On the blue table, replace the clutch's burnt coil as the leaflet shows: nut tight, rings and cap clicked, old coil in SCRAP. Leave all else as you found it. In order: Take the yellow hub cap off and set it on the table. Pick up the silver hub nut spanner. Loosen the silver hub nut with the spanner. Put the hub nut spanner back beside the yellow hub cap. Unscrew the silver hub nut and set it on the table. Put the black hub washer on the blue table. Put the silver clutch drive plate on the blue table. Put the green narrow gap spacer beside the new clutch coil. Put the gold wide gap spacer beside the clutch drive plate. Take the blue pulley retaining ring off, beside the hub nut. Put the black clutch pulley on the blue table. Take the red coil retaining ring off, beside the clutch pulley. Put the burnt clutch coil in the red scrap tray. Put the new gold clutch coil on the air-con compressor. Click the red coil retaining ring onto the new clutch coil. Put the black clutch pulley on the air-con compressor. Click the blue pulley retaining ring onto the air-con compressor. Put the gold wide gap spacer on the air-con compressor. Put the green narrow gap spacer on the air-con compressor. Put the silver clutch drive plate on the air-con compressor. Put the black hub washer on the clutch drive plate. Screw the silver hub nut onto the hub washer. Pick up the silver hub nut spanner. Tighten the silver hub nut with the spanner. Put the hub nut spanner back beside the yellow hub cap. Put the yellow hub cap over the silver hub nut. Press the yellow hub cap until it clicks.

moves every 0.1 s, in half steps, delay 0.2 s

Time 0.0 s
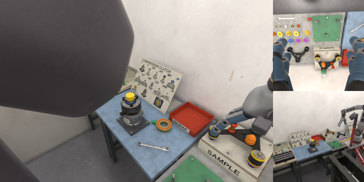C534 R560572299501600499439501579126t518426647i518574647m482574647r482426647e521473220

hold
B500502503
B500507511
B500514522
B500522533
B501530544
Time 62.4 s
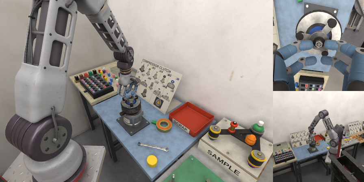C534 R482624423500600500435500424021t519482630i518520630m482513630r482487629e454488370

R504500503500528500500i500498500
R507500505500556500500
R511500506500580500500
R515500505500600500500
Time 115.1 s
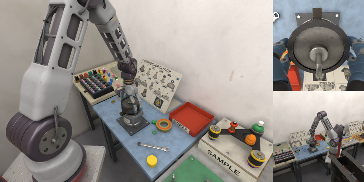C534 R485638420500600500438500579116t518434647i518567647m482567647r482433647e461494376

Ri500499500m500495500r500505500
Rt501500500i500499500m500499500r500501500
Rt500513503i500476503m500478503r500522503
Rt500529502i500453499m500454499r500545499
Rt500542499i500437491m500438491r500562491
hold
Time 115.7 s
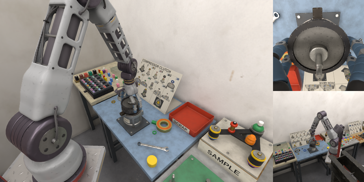C534 R485638420500600500438500579109t519437647i518563647m482562647r482438647e461494376

Rm500439491
hold
R500498500
R500490500
R500478500
R500466500
R500454500
R500444500
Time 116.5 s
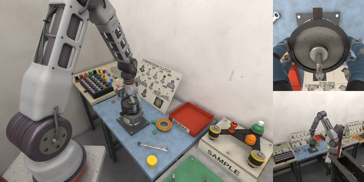C534 R485637420499600500438500579107t519439648i518562647m482562647r482440647e461494376

R500422500
R500406500
R498404500
R493430505
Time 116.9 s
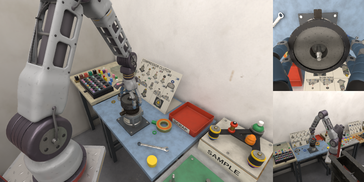C534 R485628420500600500438500579107t519439648i518562647m482562647r482440647e457489370

R484446511
R464464526
R446476538
R427490553
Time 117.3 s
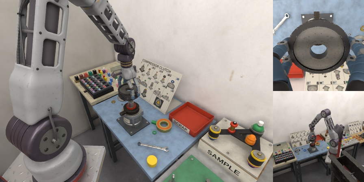C534 R484613421500600500438500579107t519439648i518562647m482562647r482440647e451483361

R415496561
R410502564
R412510562
R422530556
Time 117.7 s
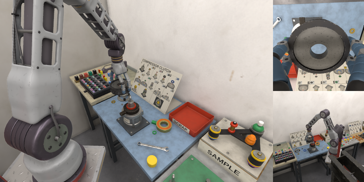C534 R469611432500600500439500579107t519439648i518562647m482562647r482440647e445484365

R434552548
R453576534
R469592523
R481604515
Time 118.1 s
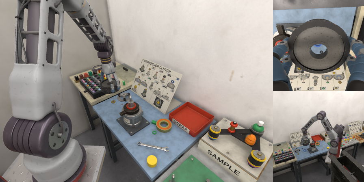C534 R453618443500600500438501579107t519439648i518562647m482562647r482440647e440489376

R486606511
R490606508
R493602505
R495594503
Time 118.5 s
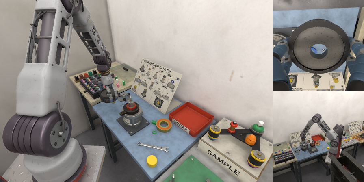C534 R447640447500600500438500579107t519439648i518562647m482562647r482440647e440500392

R498584502
R500566500
R500546500
R500526500
